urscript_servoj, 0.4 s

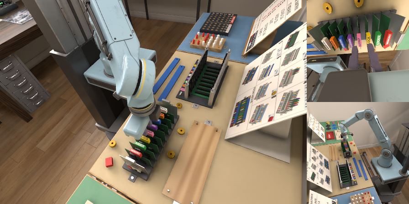R joints 45 30 5 100 -18 61 -59, 442 -327 136, -1 3 -100, 7 -100 -3, 21. Torso joints 459. Base. Camera 629 -546 567, -37 53 -76, 88 46 -11
servoj([0.7809, 0.5181, 0.0923, 1.7430, -0.3194, 1.0662, -1.0346])
rq_move(181)
set_torso([0.459])
set_base([0.000, 0.000, 0.0000])

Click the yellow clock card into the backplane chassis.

servoj([0.8056, 0.5583, 0.0691, 1.7268, -0.2946, 1.0356, -1.0010])
rq_move(183)
